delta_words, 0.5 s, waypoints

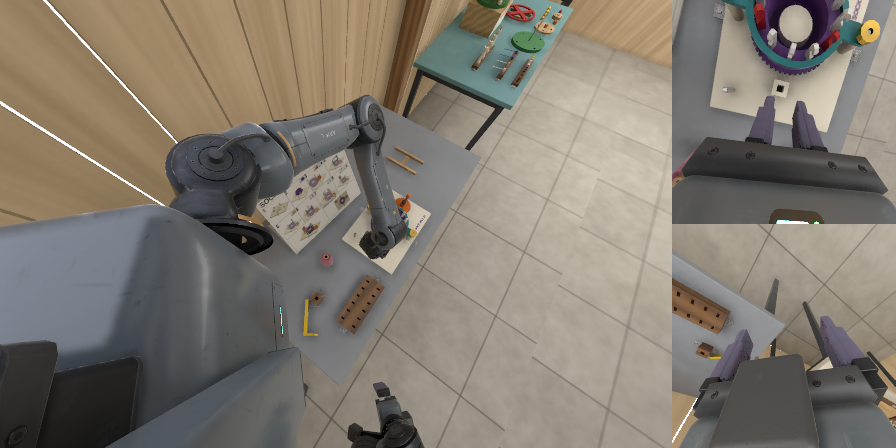R 126 734 -234, 0 100 0, 17 0 -98, 94. L 158 834 258, 22 92 32, 84 -2 -54, 26. Base. Head 80 68. Camera 954, 0 93 37, 100 0 0

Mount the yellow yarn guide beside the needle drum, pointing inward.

R right 0 L right 1 open 1 B469456547 E500500
